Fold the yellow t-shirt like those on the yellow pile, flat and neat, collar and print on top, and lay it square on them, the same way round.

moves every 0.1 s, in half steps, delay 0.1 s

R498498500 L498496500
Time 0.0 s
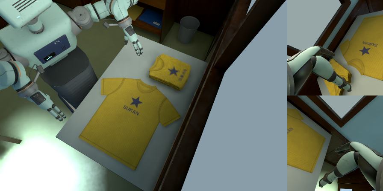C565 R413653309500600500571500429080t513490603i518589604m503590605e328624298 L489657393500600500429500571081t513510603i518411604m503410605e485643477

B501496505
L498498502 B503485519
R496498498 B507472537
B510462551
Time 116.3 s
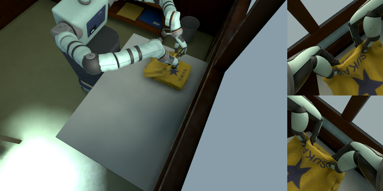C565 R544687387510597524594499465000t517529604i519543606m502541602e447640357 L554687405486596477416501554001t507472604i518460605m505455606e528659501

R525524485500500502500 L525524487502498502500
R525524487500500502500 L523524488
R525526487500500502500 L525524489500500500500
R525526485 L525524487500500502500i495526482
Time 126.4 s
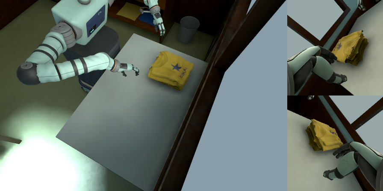C565 R484690376518598502598481510050t513508604i518571605m503571606e389633339 L528691457515594470457534584050t513492605i517429605m503429605e510655564

hold
L498498500500500500500
hold
Rt500498500i500502500m500501500 Lt500502500i500498500m500499500
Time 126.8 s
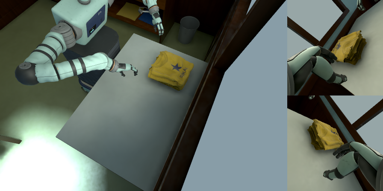C565 R483691376518598502598482511050t513508604i518571605m503571606e388634339 L527691458516594469458534584050t513492605i517429605m503429605e509655565

R502498500t500493500i500507500m500507500 L502498500500498502500t500507500i500493500m500493500
R508498497500504502500t500487500i500512500m500512500 L508498495502496502500t500513500i500487500m500488500
R517500494500508504500t500484499i500513500m500516500e524492497 L517500490504492504500t500516499i500487500m500484500
R523502491500510504500i500509499e534492500 L523504488504488504500i500491500
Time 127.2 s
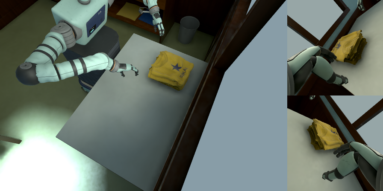C565 R484691376517598502598483510064t512501605i518578605m503578606e390634339 L528691457515594470457533584064t513499605i517422605m503422605e510655564

R531504491500514504500i500506499 L529506485505486506500i500494499
R537506490502516504500 L534508480507482507500
R541508490502518504500 L536510478507480507500
R541510488502520504500 L536510478507480507500
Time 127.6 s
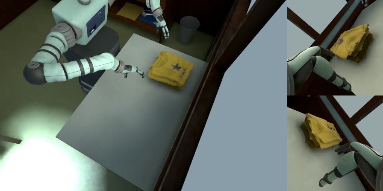C565 R491693373514599502599486500080t512490603i518587605m503589606e398633339 L534693453513596476446527580081t513510603i517411604m503411605e515661557

R541512490500520504500 L536512478509480507500
R541514490501520506500 L536514478509480507500
R539514490503520506500 L536514478507480507500
R539514492502518504500 L536514478507480507500
